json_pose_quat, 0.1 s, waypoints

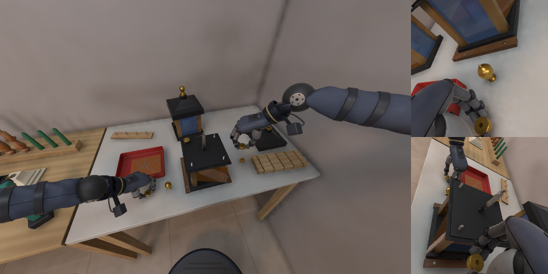R 470 -137 212, 0 0 -100, 22 98 0, 18, tips 14 30 124, 24 63 125, 6 63 125, -10 43 58, -22 41 52. L 379 243 15, 0 0 -100, -77 63 0, 18, tips 14 -31 124, 24 -63 125, 6 -64 124, -10 -41 58, -21 -40 53. Base. Head 0 45. Camera 132 0 590, 71 0 -70, 0 -100 0
{"right": {"position": [0.470, -0.137, 0.212], "rotation": [0.002, 0.110, 0.994, -0.001], "gripper": 0.018, "thumb": [0.014, 0.030, 0.124], "index": [0.024, 0.063, 0.125], "middle": [0.006, 0.063, 0.125], "ring": [-0.010, 0.043, 0.058], "little": [-0.022, 0.041, 0.052]}, "left": {"position": [0.379, 0.243, 0.015], "rotation": [0.000, -0.429, 0.903, -0.001], "gripper": 0.018, "thumb": [0.014, -0.031, 0.124], "index": [0.024, -0.063, 0.125], "middle": [0.006, -0.064, 0.124], "ring": [-0.010, -0.041, 0.058], "little": [-0.021, -0.040, 0.053]}, "base": [0.000, 0.000, 0.000], "head": [0.001, 0.782]}

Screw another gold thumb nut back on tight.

{"right": {"position": [0.463, -0.124, 0.216], "rotation": [0.003, -0.125, 0.992, -0.001], "gripper": 0.004, "thumb": [0.015, 0.035, 0.123], "index": [0.023, 0.060, 0.124], "middle": [0.006, 0.060, 0.124], "ring": [-0.010, 0.043, 0.056], "little": [-0.021, 0.041, 0.053]}, "left": {"position": [0.379, 0.244, 0.015], "rotation": [-0.002, -0.422, 0.907, -0.002], "gripper": 0.003, "thumb": [0.016, -0.044, 0.120], "index": [0.023, -0.055, 0.123], "middle": [0.006, -0.058, 0.123], "ring": [-0.010, -0.042, 0.056], "little": [-0.021, -0.041, 0.051]}, "head": [0.008, 0.793]}
